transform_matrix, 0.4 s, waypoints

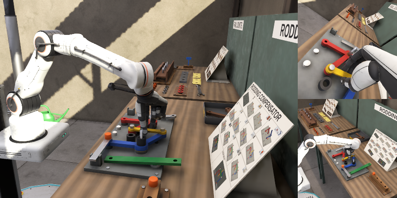R 657 -75 908, 1 1 -100, 19 98 1, 16, tips 21 48 176, 34 84 178, 8 88 178, -14 60 80, -31 60 72. Base. Camera 794 -997 1341, -13 94 -31, 99 14 2
matrix: -0.981 0.194 0.009 0.657 0.194 0.981 0.008 -0.075 -0.007 0.010 -1.000 0.908; gripper: 0.016; thumb: 0.021 0.048 0.176; index: 0.034 0.084 0.178; middle: 0.008 0.088 0.178; ring: -0.014 0.060 0.080; little: -0.031 0.060 0.072
base: 0.000 0.000 0.000

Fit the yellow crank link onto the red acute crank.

matrix: -0.981 0.195 0.009 0.657 0.195 0.981 0.008 -0.076 -0.007 0.010 -1.000 0.912; gripper: 0.020; thumb: 0.021 0.046 0.177; index: 0.034 0.086 0.178; middle: 0.008 0.090 0.178; ring: -0.015 0.061 0.080; little: -0.031 0.059 0.073
